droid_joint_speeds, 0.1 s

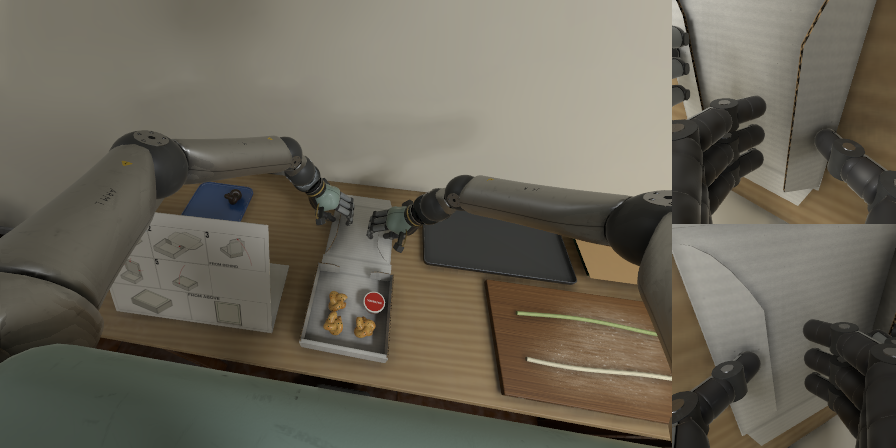R joints 75 26 -112 74 -30 5 52, 615 -48 37, 18 47 -86, 0 88 48, 32, tips 0 -27 145, 23 23 147, 0 23 147, -23 23 147. L joints 76 21 -112 59 -37 17 45, 653 76 40, 11 -45 -89, 2 89 -45, 37, tips 0 32 144, 23 -22 146, 0 -22 146, -23 -22 146. Torso joints 931. Base. Head 9 54. Camera 123 13 748, 57 9 -81, 15 -99 0

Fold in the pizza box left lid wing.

[0.00, -0.01, 0.00, -0.02, 0.00, 0.01, 0.00, 0.70, 0.000, 0.000, 0.000, 0.000, 0.000, 0.000, 0.000, 0.000, 0.000, 0.000, 0.000, 0.000, 0.00, -0.01, -0.01, -0.03, 0.00, 0.02, 0.00, 0.72, 0.000, -0.015, 0.008, 0.000, 0.000, 0.000, 0.000, 0.000, 0.000, 0.000, 0.000, 0.000, -0.001, 0.000, 0.000, 0.00, 0.00, 0.00]
